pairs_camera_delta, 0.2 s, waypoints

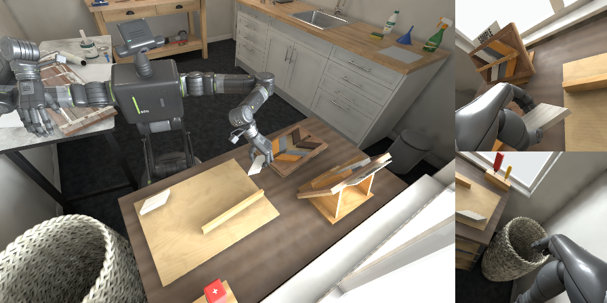R -590 -102 728, -3 68 73, 26 71 -65, 96, tips 15 -12 123, 21 106 124, 4 106 125, -13 107 122, -28 104 102. L 132 45 909, -2 69 73, -90 -34 29, 33, tips 15 -22 124, 23 -70 125, 6 -70 126, -10 -42 56, -22 -42 51. Base. Camera 794, 3 -68 -73

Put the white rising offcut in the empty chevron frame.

R: position x=+0 y=+0 z=+0 rotation rx=-0.1 ry=+0.0 rz=+0.0 | L: position x=+101 y=-82 z=+80 rotation rx=+0.6 ry=-6.5 rz=-6.6 grip=-15 thumb thumb_x=+2 thumb_y=-18 thumb_z=-4 index index_x=-1 index_y=+9 index_z=-2 middle middle_x=+0 middle_y=+9 middle_z=-3 ring ring_x=+0 ring_y=+0 ring_z=+0 little little_x=+1 little_y=+0 little_z=+0 | base forward=+1 left=+0 turn_left=+0.0
